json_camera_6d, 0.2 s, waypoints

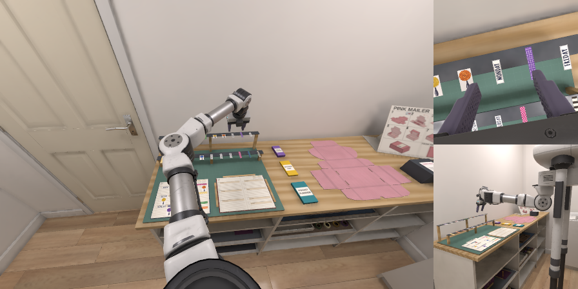R 108 -89 811, 0 49 87, 99 -9 5, 65. Base. Camera 1483, 0 -78 -63
{"arm": {"position": [0.108, -0.089, 0.811], "rotation": [-0.102, -0.869, 0.485, 0.995, -0.091, 0.046], "gripper": 0.065}, "base": [0.000, 0.000, 0.000]}

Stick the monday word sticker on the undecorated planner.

{"arm": {"position": [0.099, -0.075, 0.839], "rotation": [-0.086, -0.789, 0.608, 0.996, -0.064, 0.058], "gripper": 0.031}, "base": [0.000, 0.000, 0.000]}
